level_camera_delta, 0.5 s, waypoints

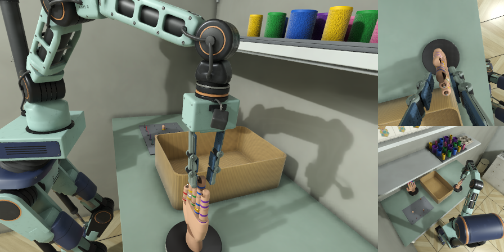R 46 288 404, -2 100 0, -94 -2 -35, 32. Base. Camera 531, 2 39 92, 100 -6 0

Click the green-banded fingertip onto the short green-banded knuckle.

R506425546500497500500
